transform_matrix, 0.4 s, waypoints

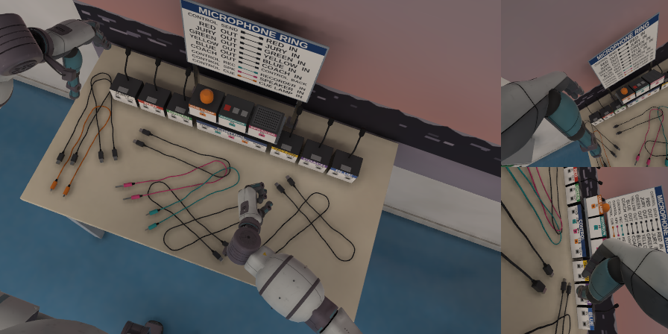R 626 -188 113, 55 -46 -70, 74 65 16, 11, tips 22 35 153, 24 78 154, 9 54 92. L 630 298 596, 0 0 -100, -100 0 0, 119, tips 22 14 152, 30 -130 154, 6 -130 154. Base. Camera 218 -181 1477, 34 5 -94, 34 -94 7
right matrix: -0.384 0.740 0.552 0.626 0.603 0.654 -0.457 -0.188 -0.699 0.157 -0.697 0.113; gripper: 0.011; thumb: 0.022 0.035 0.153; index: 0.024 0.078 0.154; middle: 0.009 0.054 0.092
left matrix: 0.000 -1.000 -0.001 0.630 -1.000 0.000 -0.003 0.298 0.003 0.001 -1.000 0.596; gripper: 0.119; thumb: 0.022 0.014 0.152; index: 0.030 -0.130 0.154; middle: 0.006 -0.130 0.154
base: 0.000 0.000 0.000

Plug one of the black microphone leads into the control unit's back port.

right matrix: -0.346 0.762 0.548 0.634 0.626 0.622 -0.470 -0.153 -0.699 0.180 -0.692 0.078; thumb: 0.022 0.036 0.153; index: 0.024 0.080 0.155; middle: 0.009 0.054 0.093
left matrix: 0.000 -1.000 0.000 0.630 -1.000 0.000 0.000 0.298 0.000 0.000 -1.000 0.595
